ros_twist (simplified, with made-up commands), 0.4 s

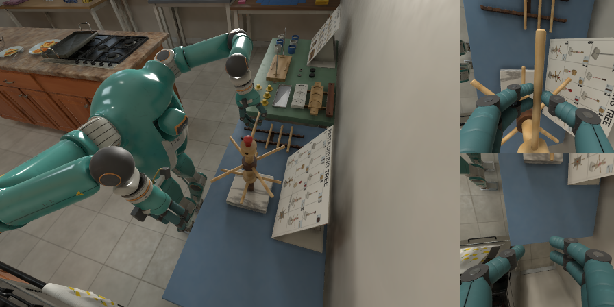R 367 -401 379, 18 1 -98, 98 0 18, 34, tips 0 -26 146, 12 25 146, -12 25 147. L 473 61 324, 26 -2 -97, 97 1 26, 7, tips 0 13 146, 12 -12 146, -12 -11 146. Base. Camera 624 -547 902, -27 58 -77, 95 30 -10

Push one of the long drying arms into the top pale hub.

right_twist: {linear: {x: 0.000, y: 0.000, z: 0.000}, angular: {x: 0.00, y: 0.00, z: 0.00}}
right_gripper: {position: 0.033}
right_thumb: {thumb_x: 0.000, thumb_y: 0.000, thumb_z: 0.000}
right_index: {index_x: 0.000, index_y: 0.000, index_z: 0.000}
right_middle: {middle_x: 0.000, middle_y: 0.000, middle_z: 0.000}
left_twist: {linear: {x: 0.002, y: -0.022, z: -0.001}, angular: {x: -0.02, y: -0.02, z: -0.02}}
left_gripper: {position: 0.000}
left_thumb: {thumb_x: 0.000, thumb_y: 0.000, thumb_z: 0.000}
left_index: {index_x: 0.000, index_y: 0.000, index_z: 0.000}
left_middle: {middle_x: 0.000, middle_y: 0.000, middle_z: 0.000}
cmd_vel: {linear: {x: 0.000, y: 0.000}, angular: {z: 0.000}}
